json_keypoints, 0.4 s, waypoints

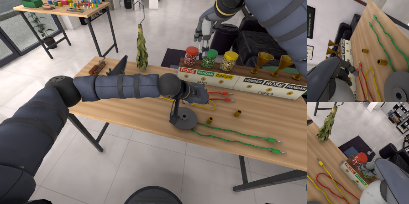R 571 -159 363, 0 0 -100, 100 0 0, 96, tips 15 -12 123, 21 106 124, 4 106 125, -13 107 122, -28 104 102. L 484 -170 155, 48 -14 -87, 9 99 -11, 38, tips 15 -11 124, 15 -83 125, 6 -44 74, -10 -40 66, -21 -39 60. Base. Camera 127 1 589, 64 1 -77, 1 -100 0
{"right": {"points": [571.4, -158.5, 483.4, 513.4, -158.6, 363.4, 629.4, -158.5, 363.4], "thumb": [14.9, -12.0, 123.1], "index": [21.1, 105.6, 124.2], "middle": [3.9, 106.3, 125.3], "ring": [-12.5, 106.7, 121.6], "little": [-28.2, 104.4, 102.2]}, "left": {"points": [426.7, -153.9, 259.6, 486.6, -141.7, 152.4, 481.5, -198.7, 158.5], "thumb": [14.8, -10.7, 124.4], "index": [15.2, -83.1, 125.3], "middle": [6.2, -43.5, 74.4], "ring": [-10.1, -39.9, 65.8], "little": [-21.5, -39.0, 59.8]}, "base": [0.0, 0.0, 0.000]}

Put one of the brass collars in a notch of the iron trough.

{"right": {"points": [571.4, -158.8, 483.3, 513.3, -158.8, 363.3, 629.3, -158.8, 363.2]}, "left": {"points": [415.3, -245.6, 179.6, 489.9, -254.0, 81.6, 461.9, -303.9, 81.4], "thumb": [14.8, -10.8, 124.4], "index": [15.2, -82.6, 125.3], "middle": [6.2, -43.5, 73.9], "little": [-21.2, -39.0, 59.8]}}
